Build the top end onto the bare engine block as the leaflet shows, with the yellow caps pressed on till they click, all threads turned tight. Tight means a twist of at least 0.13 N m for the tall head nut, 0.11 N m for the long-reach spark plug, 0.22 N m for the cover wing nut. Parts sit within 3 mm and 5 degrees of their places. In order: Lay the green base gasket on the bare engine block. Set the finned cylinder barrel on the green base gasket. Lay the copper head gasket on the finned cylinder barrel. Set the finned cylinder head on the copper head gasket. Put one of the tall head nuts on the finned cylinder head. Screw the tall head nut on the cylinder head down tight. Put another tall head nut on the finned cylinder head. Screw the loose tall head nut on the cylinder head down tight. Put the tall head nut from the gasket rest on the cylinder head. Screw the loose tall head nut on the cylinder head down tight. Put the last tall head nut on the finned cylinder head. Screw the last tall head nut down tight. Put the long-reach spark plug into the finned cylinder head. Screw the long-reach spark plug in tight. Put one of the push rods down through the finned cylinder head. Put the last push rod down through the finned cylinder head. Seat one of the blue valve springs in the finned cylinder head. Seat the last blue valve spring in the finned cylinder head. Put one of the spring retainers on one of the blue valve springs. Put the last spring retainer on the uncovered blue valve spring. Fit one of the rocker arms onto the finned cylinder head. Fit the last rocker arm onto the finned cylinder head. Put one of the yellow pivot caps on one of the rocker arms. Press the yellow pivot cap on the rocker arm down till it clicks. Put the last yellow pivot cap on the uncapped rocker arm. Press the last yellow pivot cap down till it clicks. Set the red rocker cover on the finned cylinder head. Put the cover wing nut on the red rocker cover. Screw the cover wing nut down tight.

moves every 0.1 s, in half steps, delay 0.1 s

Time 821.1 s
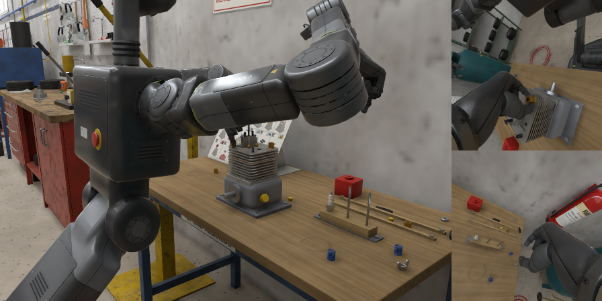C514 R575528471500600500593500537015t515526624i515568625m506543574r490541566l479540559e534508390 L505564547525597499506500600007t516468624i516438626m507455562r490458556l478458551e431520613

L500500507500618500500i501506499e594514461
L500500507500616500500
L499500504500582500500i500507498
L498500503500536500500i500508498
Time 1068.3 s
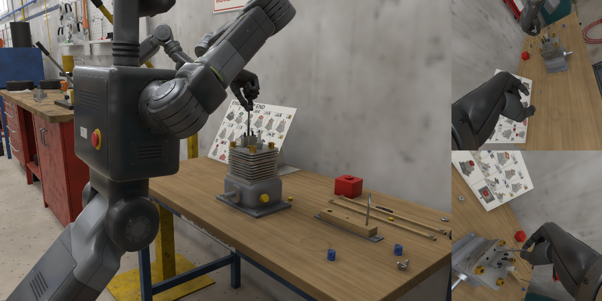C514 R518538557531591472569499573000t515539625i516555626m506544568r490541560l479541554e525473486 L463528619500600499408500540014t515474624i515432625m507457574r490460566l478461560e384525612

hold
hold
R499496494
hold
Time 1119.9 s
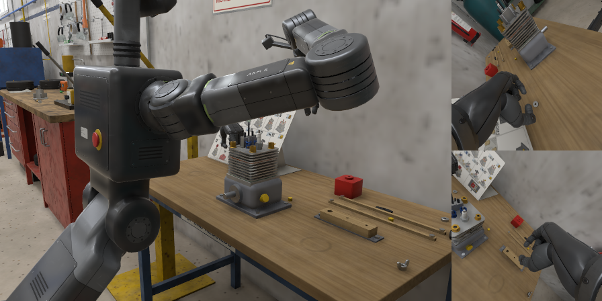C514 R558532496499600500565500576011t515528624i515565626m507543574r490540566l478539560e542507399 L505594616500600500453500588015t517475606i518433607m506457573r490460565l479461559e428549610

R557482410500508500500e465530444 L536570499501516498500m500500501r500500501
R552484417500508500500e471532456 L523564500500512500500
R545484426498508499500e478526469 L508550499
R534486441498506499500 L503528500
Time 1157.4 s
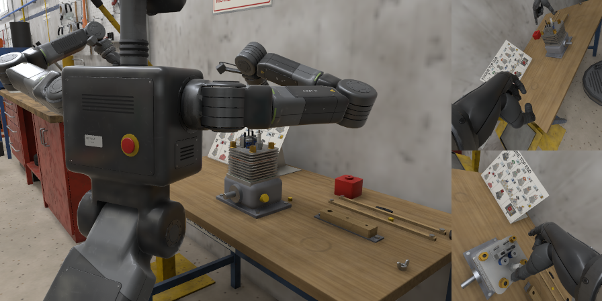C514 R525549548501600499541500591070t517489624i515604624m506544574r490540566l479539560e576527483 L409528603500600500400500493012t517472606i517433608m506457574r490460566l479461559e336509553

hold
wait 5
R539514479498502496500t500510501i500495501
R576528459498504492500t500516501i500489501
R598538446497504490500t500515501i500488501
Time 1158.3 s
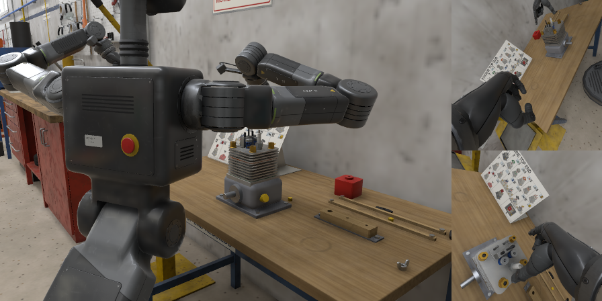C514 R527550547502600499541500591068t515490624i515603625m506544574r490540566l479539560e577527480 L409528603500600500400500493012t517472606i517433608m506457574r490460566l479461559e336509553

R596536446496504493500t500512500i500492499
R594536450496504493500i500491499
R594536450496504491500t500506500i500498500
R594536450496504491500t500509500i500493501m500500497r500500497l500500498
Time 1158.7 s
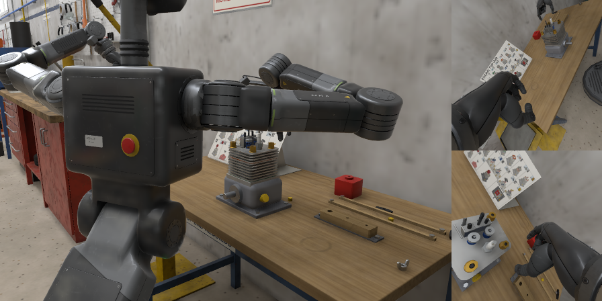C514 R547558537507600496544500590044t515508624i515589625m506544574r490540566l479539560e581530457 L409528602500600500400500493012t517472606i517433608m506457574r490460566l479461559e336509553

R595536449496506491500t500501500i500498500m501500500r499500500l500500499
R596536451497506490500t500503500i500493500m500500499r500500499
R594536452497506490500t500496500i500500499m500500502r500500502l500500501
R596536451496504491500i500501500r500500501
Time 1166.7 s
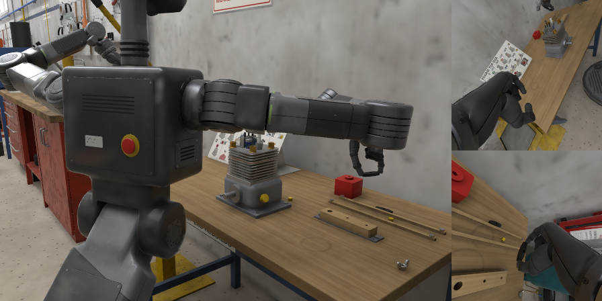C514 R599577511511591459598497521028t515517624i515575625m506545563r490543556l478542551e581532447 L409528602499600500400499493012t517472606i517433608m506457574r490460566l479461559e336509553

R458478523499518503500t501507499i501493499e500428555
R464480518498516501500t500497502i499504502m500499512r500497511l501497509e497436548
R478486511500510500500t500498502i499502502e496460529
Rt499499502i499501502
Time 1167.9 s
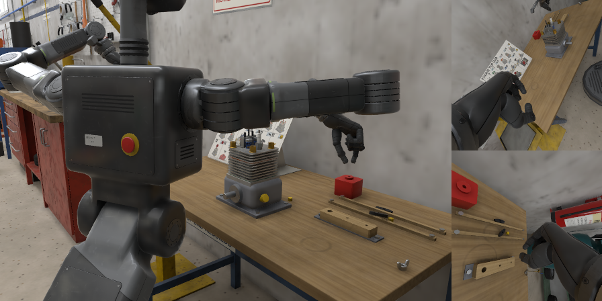C514 R588571517504591458600498505000t515535624i516557626m506544575r490540566l479539560e581518460 L409528603500600500400499493012t517472606i517433608m506457574r490460566l479461559e336508553

R502500499t500499500i500499500
R521520497506504504500t500493500i499509500e500496491
R546546493514510511500t500487500i498517500e502504472
R562564490520516515500t500484500i498523500e502512468
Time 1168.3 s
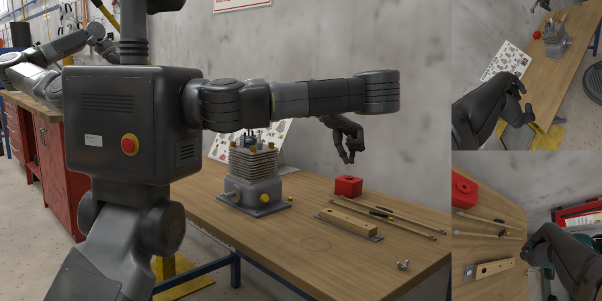C514 R590573517503591459600499505000t515536625i517553626m506544575r490540566l479539560e581518459 L409528603500600500400500493012t517472606i517433608m506457574r490460566l479461559e336508553

R566570490522516514500t500482500i499520499
R565566493523516511500t500484499i500516499
R565568491523516511500t500489500
R556566493520514510500i500504500
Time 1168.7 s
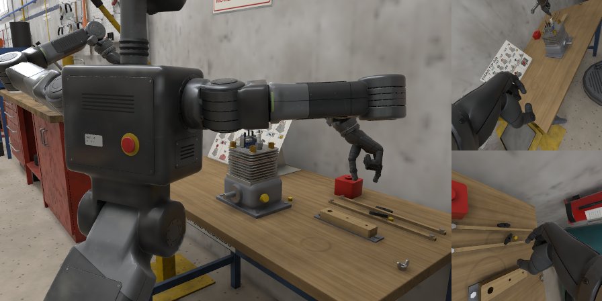C514 R604588516489596475599510493033t515514624i515581625m506544575r490540566l479539560e581522452 L409528602499600500400499493012t517472606i517433608m506457574r490460566l479461559e336508553

R547564492518512509500t500498500
R530554497512508505500
R514544497
R502526499
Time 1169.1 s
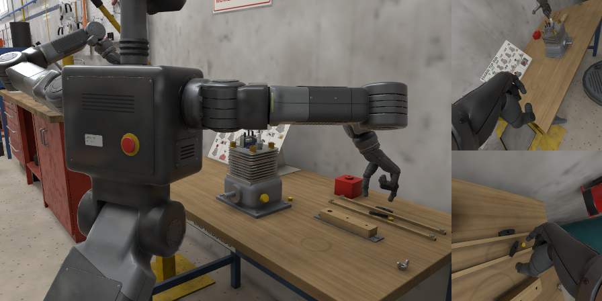C514 R612600515482597485598517487037t515511624i515583625m506544575r490540566l479539560e581525451 L409528602499600500400499493012t517472606i517433608m506457574r490460566l479461559e336508553

R499510498
hold
hold
hold
hold
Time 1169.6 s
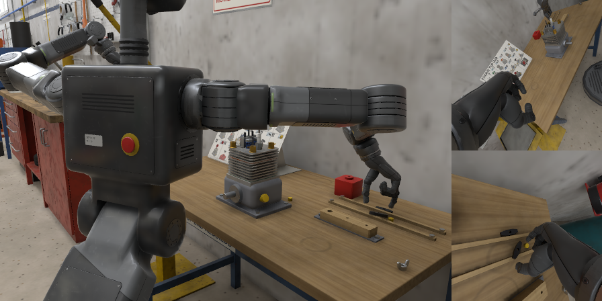C514 R612604515482597486598516487037t515511624i515583625m506544575r490540566l479539560e581526452 L409528602499600500400499493012t517472606i517433608m506457574r490460566l479461559e336508553

R499498498
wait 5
R502516499
R503532501502500499500
R501538502
R501530502
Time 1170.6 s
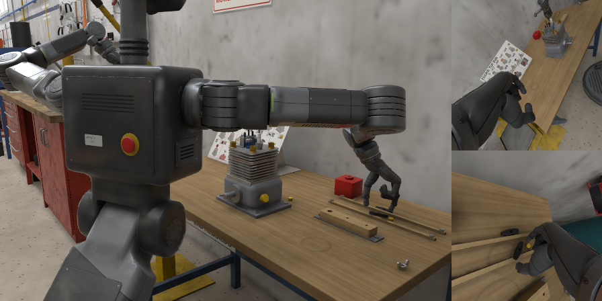C514 R612607515482597486598516487038t515511624i515583625m506544575r490540566l479539560e581527452 L409528602499600500400499493012t517472606i517433608m506457574r490460566l479461559e336508553

R500518500
hold
hold
Rt500503500i501497500
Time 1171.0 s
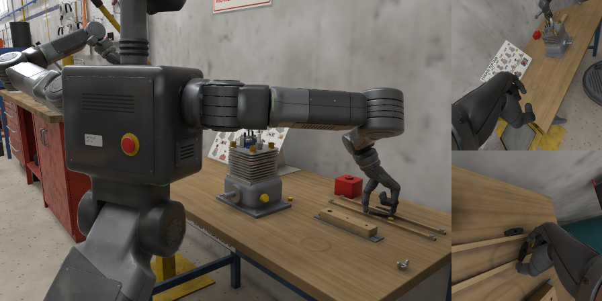C514 R612611516482597486598516487037t515511624i515582625m506544575r490540566l479539560e581529454 L409528602500600500400500493012t517472606i517433608m506457574r490460566l479461559e336508553

Rt500505500i500495500
Rt500505500
Rt500504500i500495500
Rt500502500i501497500
Rt500506499i501493499m500500498r500501498l500500499
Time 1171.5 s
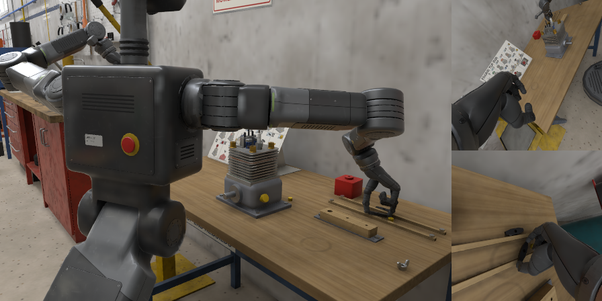C514 R612611516482597486598516487032t515514624i515578625m506544575r490540566l479539560e581529454 L409528602499600500400499493012t517472606i517433608m506457574r490460566l479461559e336508553

Rt500511499i501489499m500500497r500500497l501500497
Rt501511499m500500497
Rt501513499i501488499m500500497r500500497l501501497
Ri501488498m500500497r500500497l501500497
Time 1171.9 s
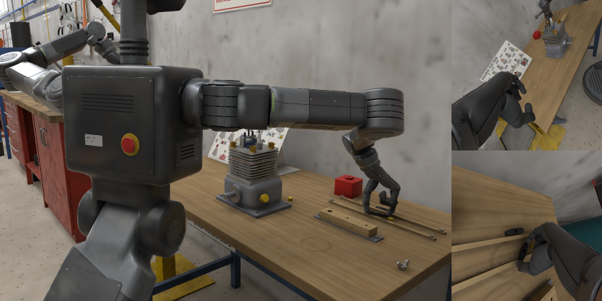C514 R612611516482597486598516487031t515515624i515577625m506544572r490540564l479539557e581529454 L409528602499600500400499493012t517472606i517433608m506457574r490460566l479461559e336508553

Rm500500497r500500497
Rm500500497r500500497l500500498
hold
Rm500500497r500501497l500501498
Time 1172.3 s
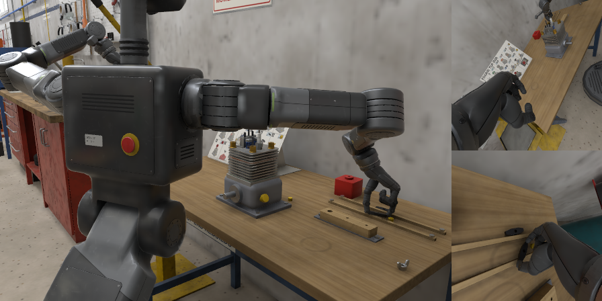C514 R612611516482597486598516487030t515515625i515577625m506544568r490540560l479539554e581529454 L409528602499600500400499493012t517472606i517433608m506457574r490460566l479461559e336508553

R499496498
R499490498m500500497r500501498l500501498
R500482500
R500476500
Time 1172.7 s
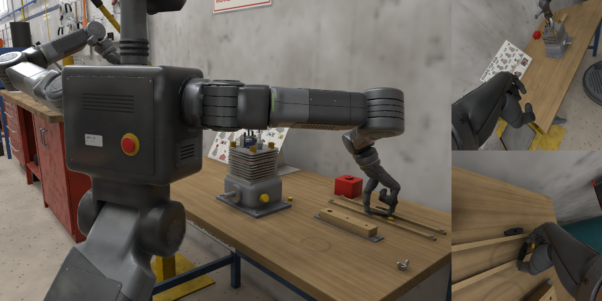C514 R612610516482597486598516487030t515515625i515577625m506544565r490541557l479541552e581529453 L409528602499600500400499493012t517472606i517433608m506457574r490460566l479461559e336508553

R500474500m500501498r500501499l500501499
R500474500
R487460502500504500500
R467436509502510499500r499501499
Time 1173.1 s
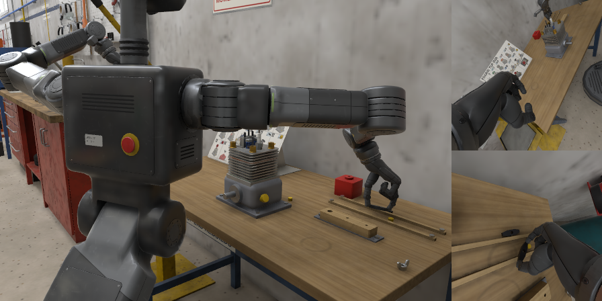C514 R612605516482597486598516487031t515515625i515577625m506545563r490542556l478542551e581527452 L409528602499600500400499493012t517472606i517433608m506457574r490460566l479461559e336508553

R443420516503516496500
R426422522502518495500
R415428526502520495500
R411432528502522495500
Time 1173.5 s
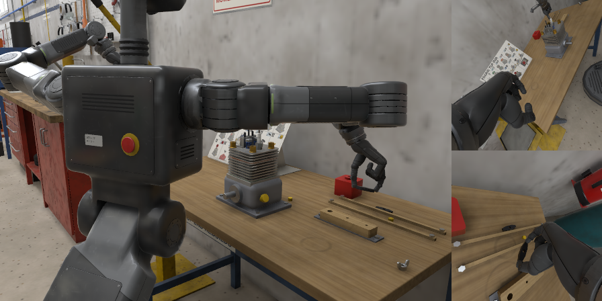C514 R598589520484598491596513475031t515515625i515577625m506545562r490542556l478542551e581523453 L409528602499600500400499493012t517472606i517433608m506457574r490460566l479461559e336508553

R411432528502524495500
R411434528502524495500e497474548
R411432528502522495500e493458554
R411432528501522493500e488438562
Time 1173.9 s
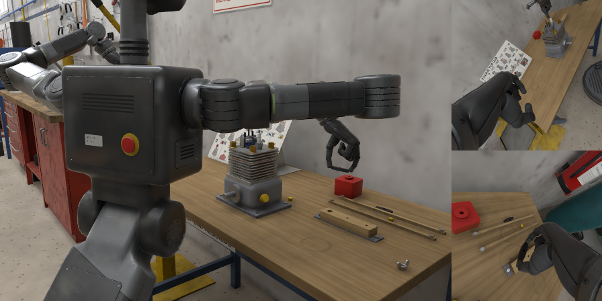C514 R583577525487599495592510461031t515515625i515577625m506545562r490542556l478542551e581520459 L409528603499600500400499493012t517472606i517433608m506457574r490460566l479461559e336508553

R411432528501522493500e480426568 Le500500500
R411434528501524493500e470416570
R411434528500524496500e460408568
R410432526500524496500e448402567
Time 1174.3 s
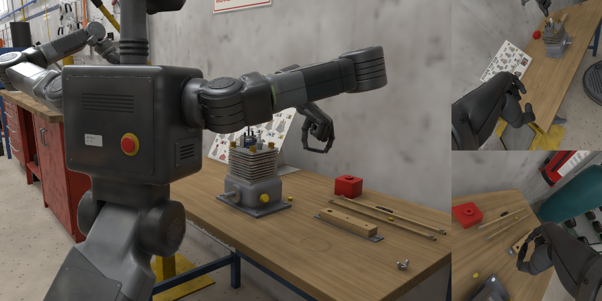C514 R565564531492600498585506448031t515515625i515577625m506545562r490542556l478542551e577506472 L409528603499600500400499493012t517472606i517433608m506457574r490460566l479461559e336508553

R408432527499522494500e436398565
R409436529501522493500e424402564
R408442529501522493500e413408560
R405448528500524496500e415430559
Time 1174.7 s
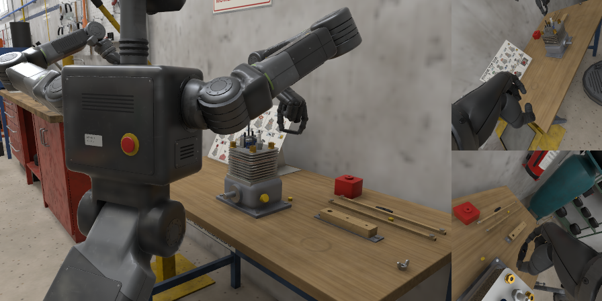C514 R546551537497600499576502435031t515515625i515577625m506545562r490542556l478542551e564486486 L409528603499600500400499493012t517472606i517433608m506457574r490460566l479461559e336508553

R403454529499522494500e413444558
R401462530499522494500e408454558
R403470529499520494500e413468554
R408478527500520496500e423484551
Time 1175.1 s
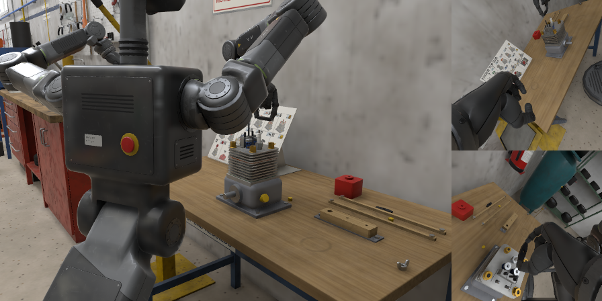C514 R526542544502600498564498423031t515515625i515577625m506545562r490542556l478542551e546473498 L409528603499600500400499493012t517472606i517433608m506457574r490460566l479461559e336508553

R432496520501514497500
R465518510500508500500
R489526501
R501516497
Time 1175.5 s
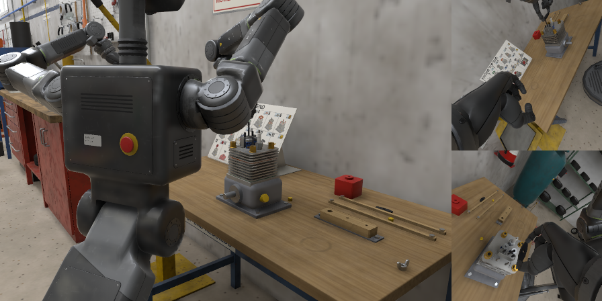C514 R514544548504600498557496418031t515515625i515577625m506545562r490542556l478542551e535473507 L409528603500600500400500493012t517472606i517433608m506457574r490460566l479461559e336508553

hold
hold
R499498498
hold
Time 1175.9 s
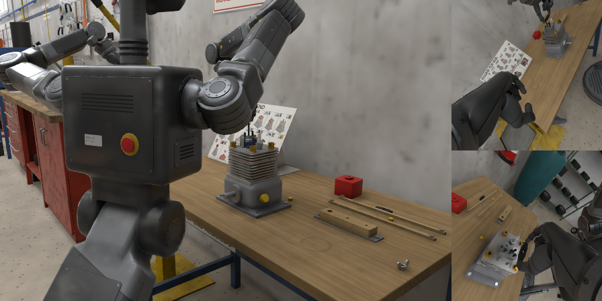C514 R514544548504600498557496418031t515515625i515577625m506545562r490542556l478542551e535473507 L409528603500600500400500493012t517472606i517433608m506457574r490460566l479461559e336508553

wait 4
L501498497
R503498496
hold
hold
hold
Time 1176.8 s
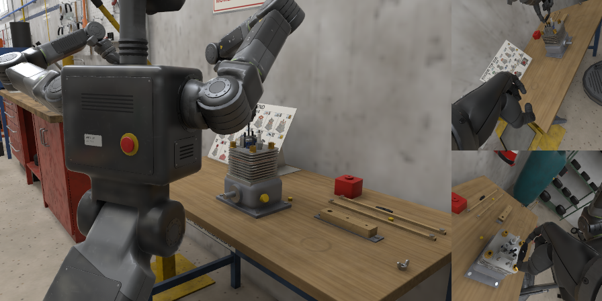C514 R514544548503600498557496418031t515515625i515577625m506545562r490542556l478542551e535473507 L409528603500600500400500493012t517472606i517433608m506457574r490460566l479461559e336508553

R500500496502498499500
R500502496502496499500
R501506497
R503512496
R503520496
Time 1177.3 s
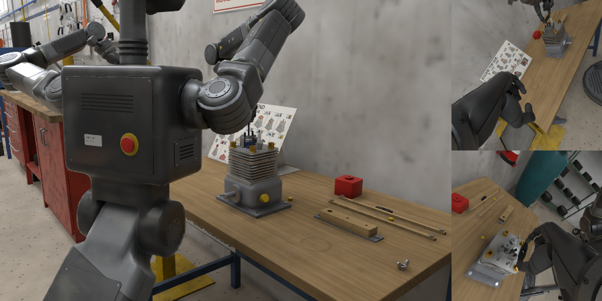C514 R514545548504600499559497419031t515515625i515577625m506545562r490542556l478542551e535473507 L409528603500600500400500493012t517472606i517433608m506457574r490460566l479461559e336508553

R501526497
R501530497
R501530497
R501520497
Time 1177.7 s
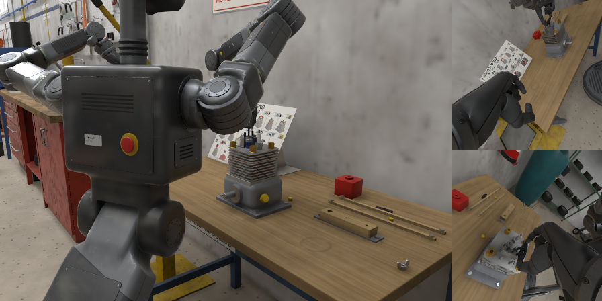C514 R514551547504600499559497419031t515515625i515577625m506545562r490542556l478542551e536476509 L409528603500600500400500493012t517472606i517433608m506457574r490460566l479461559e336508553

R501512497501500502500
R501508497
R501508497
R501514497
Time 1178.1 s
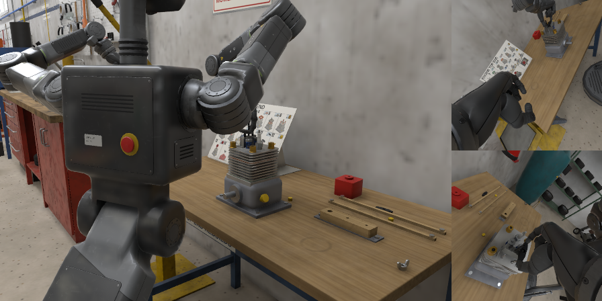C514 R514554548503600499559497419031t515515625i515577625m506545562r490542556l478542551e536477510 L409528603500600500400500493012t517472606i517433608m506457574r490460566l479461559e336508553

R501516497
R501512497
hold
hold
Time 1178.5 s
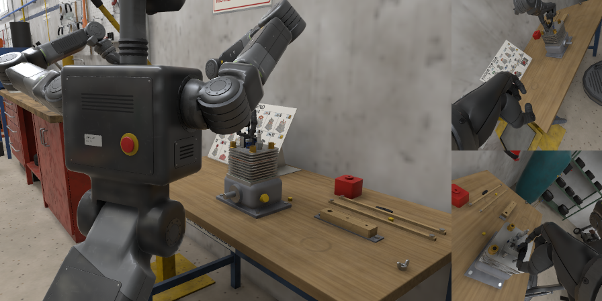C514 R514557548503600499559497419031t515515625i515577625m506545562r490542556l478542551e536479511 L409528603500600500400500493012t517472606i517433608m506457574r490460566l479461559e336508553

hold
Rt500510499i501491499r500501500
Rt500504500i500496500
Rt500499500i500501500r500499500
Rt500499500i500501500r500499500
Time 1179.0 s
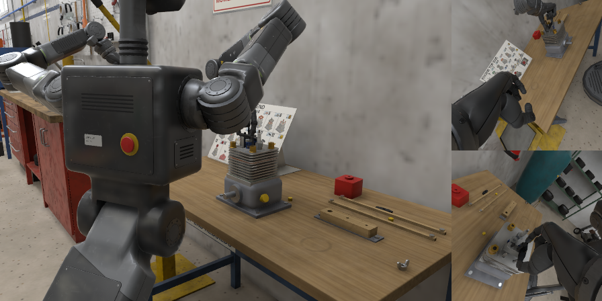C514 R514557548503600499559497419032t515514625i515578626m506545562r490543556l478542551e536479511 L409528603500600500400500493012t517472606i517433608m506457574r490460566l479461559e336508553

Rt500498500i500502500
Rt500498500i500502500
Rt500496500i500503500
Rt500497500i500503500m500499503r500499502l500499501
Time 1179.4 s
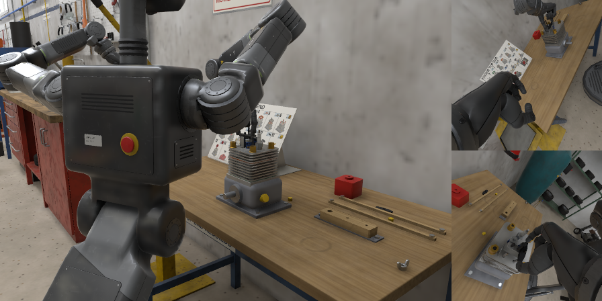C514 R514557548503600499559497419035t515512625i515580626m506545562r490542556l478542551e536479511 L409528603500600500400500493012t517472606i517433608m506457574r490460566l479461559e336508553

Rt500499500m500498507r500497503l501498505
Rm500499509r500499506l500499504
Rl501498504
Rm500500505r500500503l500499504
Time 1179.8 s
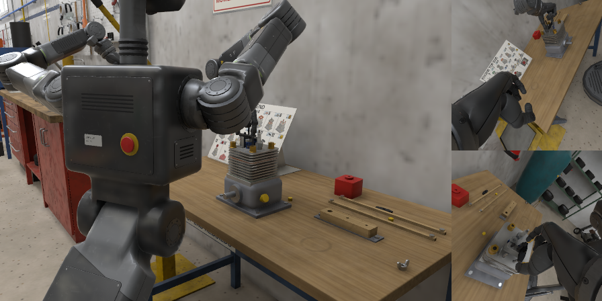C514 R514557548503600499559497419038t515510625i515583626m506543570r490540561l478540555e536479511 L409528603500600500400500493012t517472606i517433608m506457574r490460566l479461559e336508553

Rm500500503r500500502l501499504
Rr500500502
Rr500500502
Rr500500502
R501490497r500500502
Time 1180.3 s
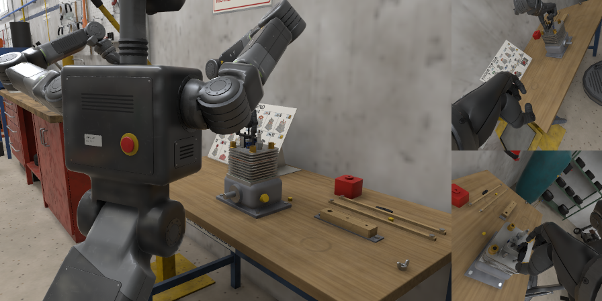C514 R514557548503600499559497419038t515511625i515583626m506543574r490540564l479539559e536479511 L409528603500600500400500493012t517472606i517433608m506457574r490460566l479461559e336508553

R501470497
R507442496t500499500i500502500e494470478
R517412494
R531394490
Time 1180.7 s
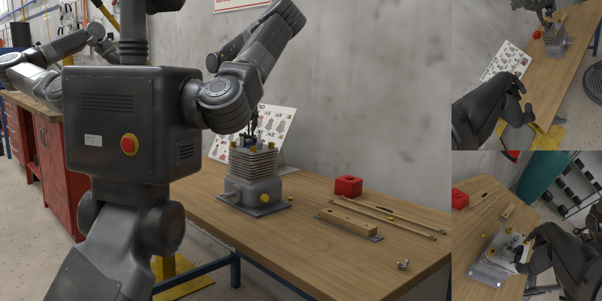C514 R515550548503600499559497419038t515510625i515584626m506543574r490540566l479539559e536476509 L409528603500600500400500493012t517472606i517433608m506457574r490460566l479461559e336508553

R545390487500498500500
R561402484e512462447
R582420480e507458441
R599442479e513466440
